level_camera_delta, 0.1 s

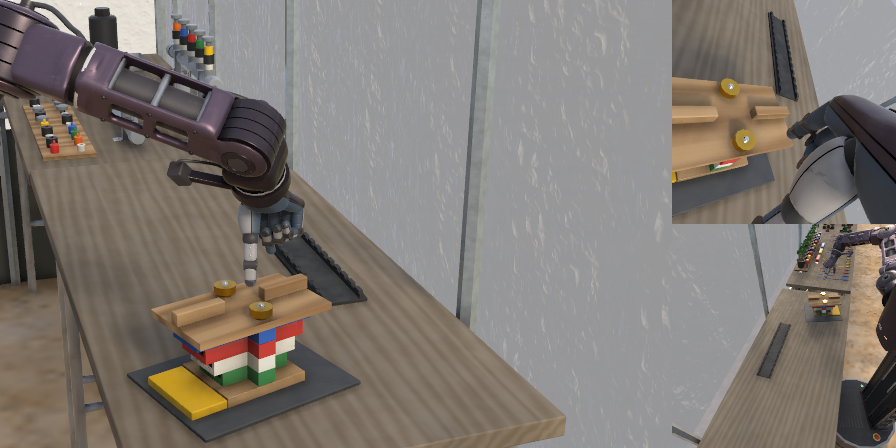R -77 459 1096, 0 100 0, 18 0 98, 59, tips 12 -10 103, 13 87 105, 6 36 62, -8 34 56, -18 33 50. Base. Camera 676, 1 35 94, 100 -2 0

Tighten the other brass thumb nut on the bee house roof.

R500500498499500500501t500500501i500502500m500500500r500500500l500500500 B500500500
